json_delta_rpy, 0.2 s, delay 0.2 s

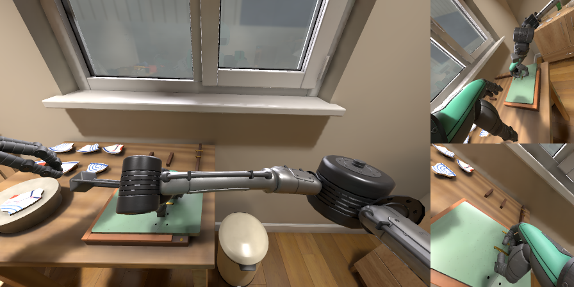R 479 85 34, 0 5 -100, 99 -11 -1, 8, tips 17 31 106, 18 65 107, 6 43 73, -10 41 63, -22 40 57. L 433 310 167, 13 -22 -97, -52 82 -26, 93, tips 15 8 124, 21 -101 126, 4 -101 126, -13 -102 122, -28 -102 104. Base. Camera 228 -9 389, 83 -9 -56, -9 -100 3

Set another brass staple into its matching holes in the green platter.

{"right": {"position": {"x": 5.3, "y": 0.2, "z": -0.1}, "rotation": {"roll": -0.4, "pitch": -3.7, "yaw": 0.0}, "index": {"index_x": -0.1, "index_y": -3.8, "index_z": -0.2}}}
